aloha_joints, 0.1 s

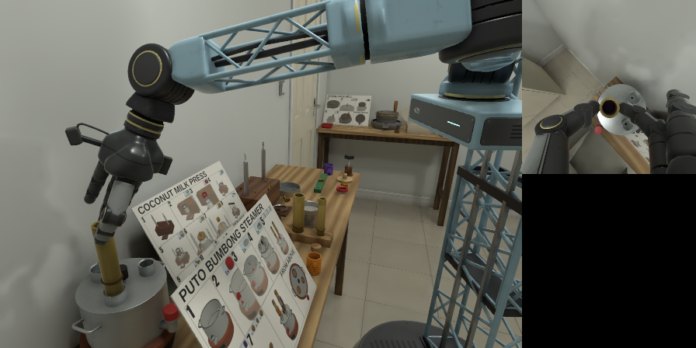R joints -64 83 -78 81 99 58 43, 880 404 333, 42 17 -89, 42 -91 3, 30, tips 0 -27 175, 30 104 173, 0 26 178, -30 95 176. Torso joints 766. Base. Camera 581 897 605, 4 -94 -34, -100 -4 -1
[-1.124, 1.443, -1.354, 1.408, 1.732, 1.011, 0.756, 0.20, 0.000, -0.027, 0.175, 0.030, 0.104, 0.173, 0.000, 0.026, 0.178, -0.030, 0.095, 0.176, 0.766, 0.000, 0.000, 0.000]

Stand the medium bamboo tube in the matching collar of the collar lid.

[-1.126, 1.429, -1.359, 1.413, 1.719, 1.017, 0.757, 0.24, 0.000, -0.032, 0.175, 0.030, 0.107, 0.171, 0.000, 0.031, 0.178, -0.030, 0.100, 0.173, 0.766, 0.000, 0.000, 0.000]
